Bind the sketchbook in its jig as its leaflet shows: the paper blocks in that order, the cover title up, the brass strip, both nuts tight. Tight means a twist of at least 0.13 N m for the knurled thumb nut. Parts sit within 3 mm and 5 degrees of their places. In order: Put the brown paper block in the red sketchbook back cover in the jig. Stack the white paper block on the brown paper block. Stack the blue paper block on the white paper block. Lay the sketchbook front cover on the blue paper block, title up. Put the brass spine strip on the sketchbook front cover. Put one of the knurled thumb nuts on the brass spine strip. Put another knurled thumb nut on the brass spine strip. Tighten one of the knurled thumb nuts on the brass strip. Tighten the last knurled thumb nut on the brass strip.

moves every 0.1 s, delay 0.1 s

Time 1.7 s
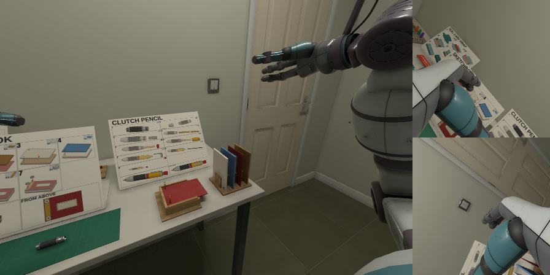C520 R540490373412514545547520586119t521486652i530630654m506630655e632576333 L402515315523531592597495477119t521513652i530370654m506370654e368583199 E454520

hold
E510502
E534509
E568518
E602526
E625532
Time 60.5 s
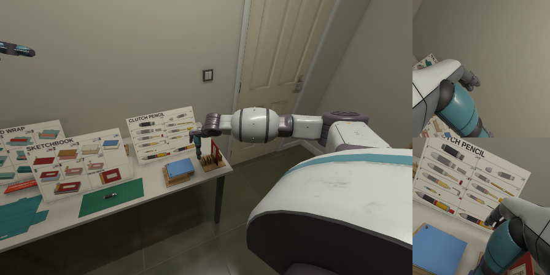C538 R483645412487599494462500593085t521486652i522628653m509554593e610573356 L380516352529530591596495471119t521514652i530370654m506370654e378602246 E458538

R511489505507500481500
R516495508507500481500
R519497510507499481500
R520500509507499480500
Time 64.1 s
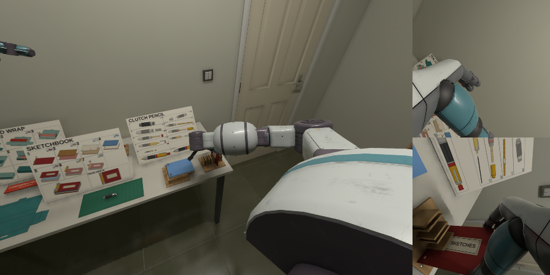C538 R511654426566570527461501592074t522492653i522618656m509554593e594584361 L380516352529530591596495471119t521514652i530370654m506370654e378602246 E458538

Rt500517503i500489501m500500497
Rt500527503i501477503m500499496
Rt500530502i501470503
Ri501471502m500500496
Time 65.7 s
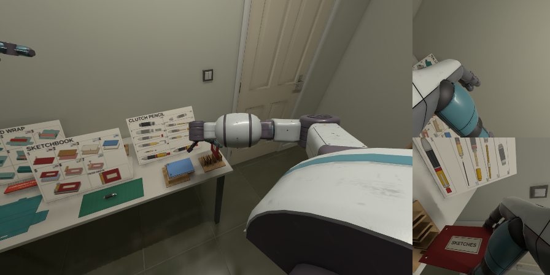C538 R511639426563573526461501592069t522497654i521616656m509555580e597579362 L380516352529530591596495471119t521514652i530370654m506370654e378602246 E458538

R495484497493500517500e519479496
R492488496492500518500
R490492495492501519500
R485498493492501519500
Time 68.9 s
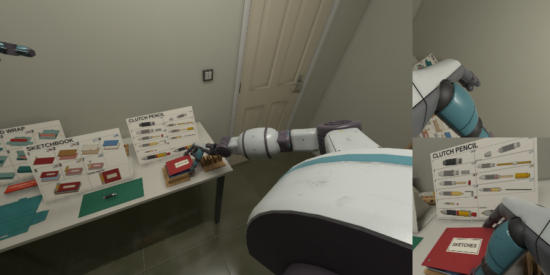C538 R473667409436572472461501592069t520496654i522616656m509556578e610580353 L380516352529530591596495471119t521514652i530370654m506370654e378602246 E458538

R500507500
R500505501
R500504500t503529502
R500502500
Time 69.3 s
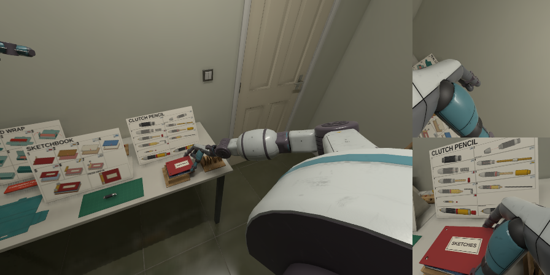C538 R473670409436572472461501592069t520496654i522616656m509556578e609581353 L380516352529530591596495471119t521514652i530370654m506370654e378602246 E458538

hold
hold
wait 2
R500500501
R500501501
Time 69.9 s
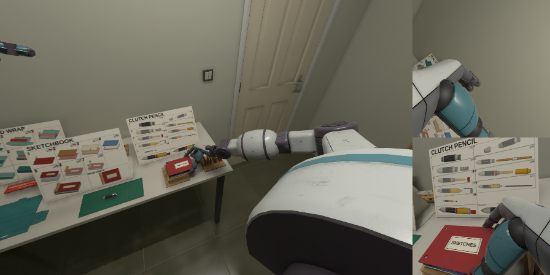C538 R473671409436572472461501592069t521496654i522616656m509556578e609582353 L380516352529530591596495471119t521514652i530370654m506370654e378602246 E458538

R500501501501501500500
R500502500
hold
R500500500500500500500
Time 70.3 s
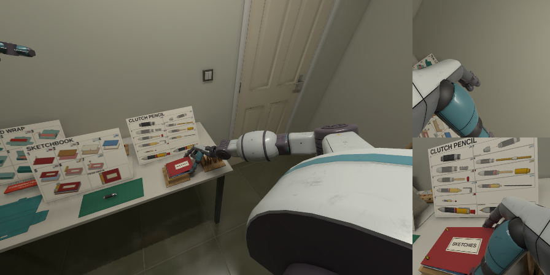C538 R473671409436572473461500592069t521496654i522616656m509556578e609583352 L380516352529530591596495471119t521514652i530370654m506370654e378602246 E458538

hold
hold
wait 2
R500501500500500499500
R500502500501500497500
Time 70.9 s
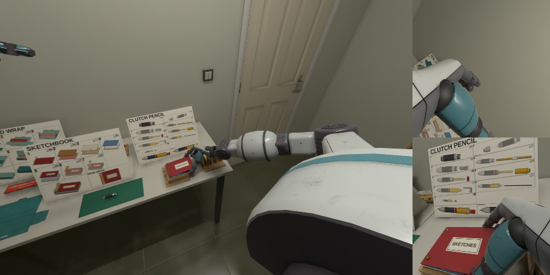C538 R473671409436572473461500592069t521496654i522616656m509556578e609584352 L380516352529530591596495471119t521514652i530370654m506370654e378602246 E458538

R500503500501500496500
R500503500501500497500
R500501500501500498500
R500501500
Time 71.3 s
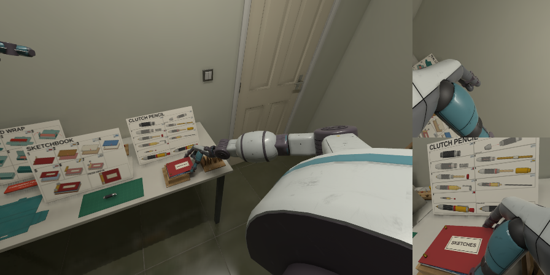C538 R473672409439575474461501592069t521496654i522616656m509556578e609585352 L380516352529530591596495471119t521514652i530370654m506370654e378602246 E458538

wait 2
Rt502528502i501474502
Rt501519502i500484502m500500502
Rt501506502i500499500m500499507
Rt500496500i500510498
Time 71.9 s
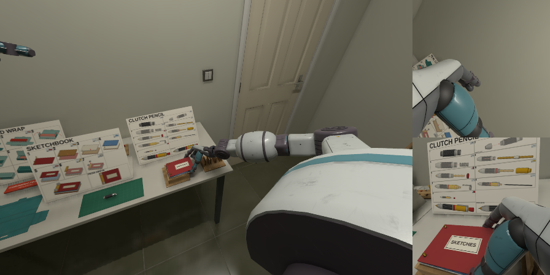C538 R473673409440576474461500592070t522496654i522617656m509556579e609585352 L380516352529530591596495471119t521514652i530370654m506370654e378602246 E458538

Rt500493499i500512497m500498510
Rt500491498m500500509
hold
hold
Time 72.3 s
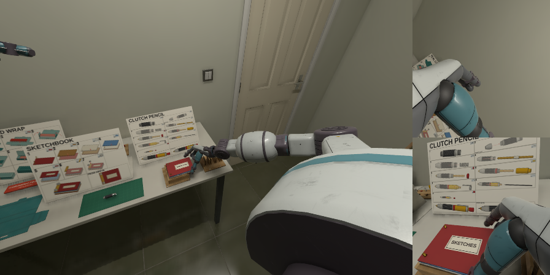C538 R473673409440576474461500592080t522490653i522628653m509553590e609585352 L380516352529530591596495471119t521514652i530370654m506370654e378602246 E458538

hold
hold
R500496500t500507502i500493502
R501490500t500510502i500489502
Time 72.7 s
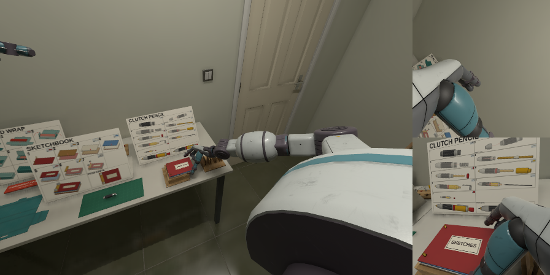C538 R473673409440576474461500592085t522486652i522629653m509555593e609585352 L380516352529530591596495471119t521514652i530370654m506370654e378602246 E458538

R503482501t500513501i500487501
R505477501t500512500i500488500
R505471502t499510500i499490500
R505468502t499510500i499490500
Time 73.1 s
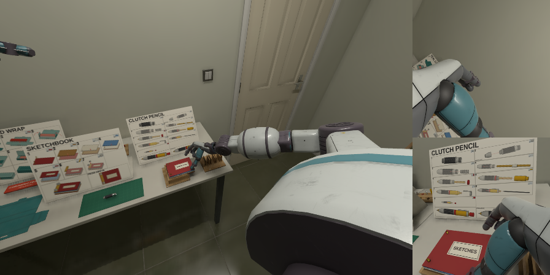C538 R474665409440576475461500592062t522501653i522613655m509555593e611581352 L380516352529530591596495471119t521514652i530370654m506370654e378602246 E458538

R505468502t500510500i500489495
R505473502t500510495i501490490
R504480501t501509490i501497495
R502486501t501504495i501498495
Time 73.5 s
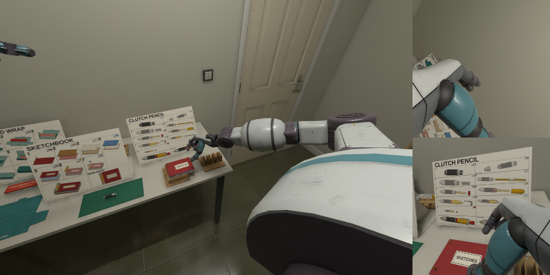C538 R477653411440576475461500592041t522516649i522599647m509555593e615571352 L380516352529530591596495471119t521514652i530370654m506370654e378602246 E458538

R501492500t500500498
Rt500501498i500499499
Rt501501497i500500499
Rt500501496
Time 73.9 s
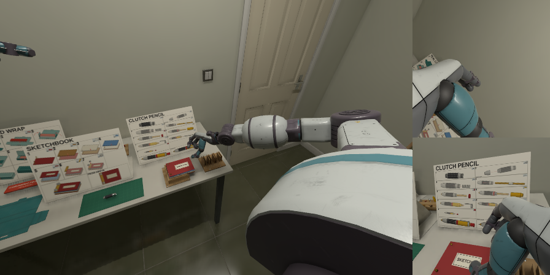C538 R477651410440576474461500592039t522517646i522599646m509555593e616570352 L380516352529530591596495471119t521514652i530370654m506370654e378602246 E458538

Rt500500498
R499500500
R496500497501499499500
R491499491502497497500
R485498484503495495500
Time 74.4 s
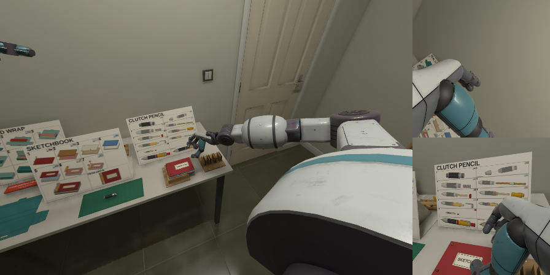C538 R476651410441576474460500592038t523518643i522598645m509555593e615570352 L380516352529530591596495471119t521514652i530370654m506370654e378602246 E458538

R479496478504494493500
R475494474506493490500
R474490473509492489500
R473485473511492488500
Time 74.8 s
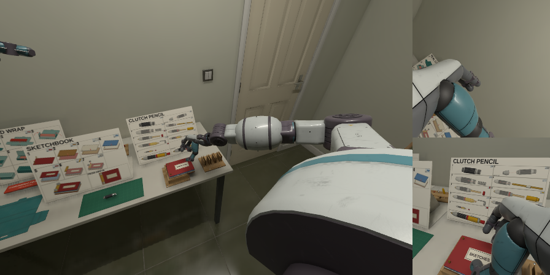C538 R467649399454585476451498587038t523518643i522598645m509555593e611575354 L380516352529530591596495471119t521514652i530370654m506370654e378602246 E458538

R473479476514493488500
R474472478516495488500
R477466482517498489500e479517507
R480460485518500491500e479518507
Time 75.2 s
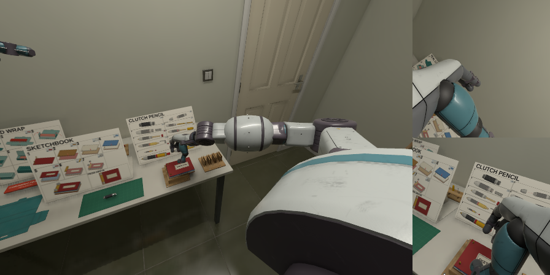C538 R458638391469595493444488582038t523518643i522598645m509555593e604581357 L380516352529530591596495471119t521514652i530370654m506370654e378602246 E458538

R484456488519502493500e479517506
R488453491519504495500e479515506
R491451493518506497500e480512506
R495456493515506498500e481511505
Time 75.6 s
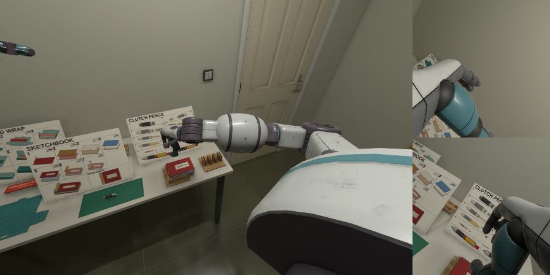C538 R453622388476596516446473579038t523518643i522598645m509555593e598586358 L380515352529530591596495471119t521514652i530370654m506370654e378602246 E458538

R497461493513506499500
R500467495510506500500
R500477496507505501500
R501486498504503500500
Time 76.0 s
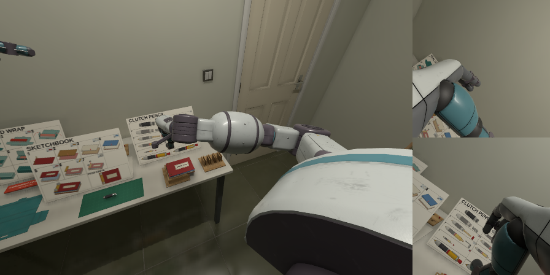C538 R452607387478592533452460578038t523518643i522598645m509555593e591589360 L380516352529530591596495471119t521514652i530370654m506370654e378602246 E458538

R501494500502501500500
R500499500
hold
hold
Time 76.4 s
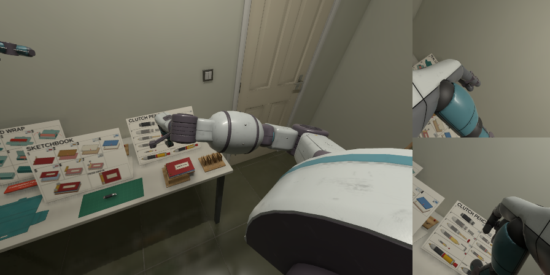C538 R452604386478591536454458578038t523518643i522598645m509555593e590590361 L380516352529530591596495471119t521514652i530370654m506370654e378602246 E458538

hold
E494503
E471511
E438522
E404534
E384541
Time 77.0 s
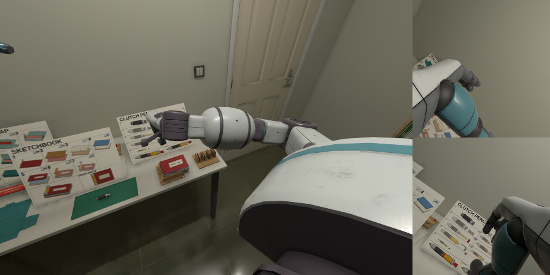C539 R439604382475591534447458574038t523518643i522598645m509555593e578589368 L370515342521530593598495480119t521514652i530370654m506370654e377602236 E453540

E382542
E402535
E436523
hold
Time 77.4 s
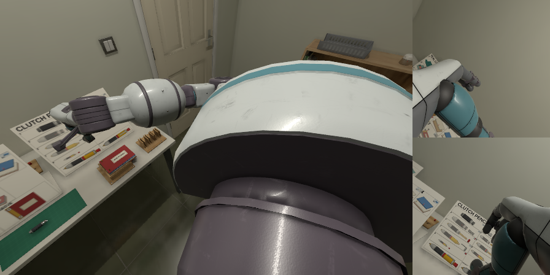C550 R373600336462591518418458539038t523518643i522598645m509555593e501586391 L332512267474530592596495529119t521514652i530370654m506370654e389598178 E424550

hold
hold
hold
hold
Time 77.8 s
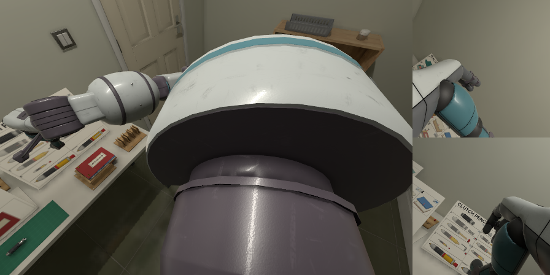C551 R366600327461591515415458533038t523518643i522598645m509555593e489585391 L329511255467530589593495536119t521514652i530370654m506370654e393598171 E420552

hold
Re500504498
Re501514494
Re502524489
Re502530486
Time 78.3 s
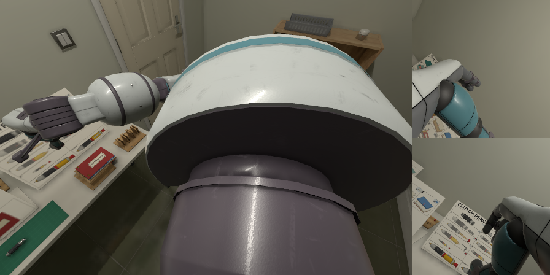C551 R366600327461591515415458533038t523518643i522598645m509555593e490587390 L329511255467530589593495536119t521514652i530370654m506370654e393598170 E420552

Re501532484
Re501533481
R500500500e501534479
Re500534477
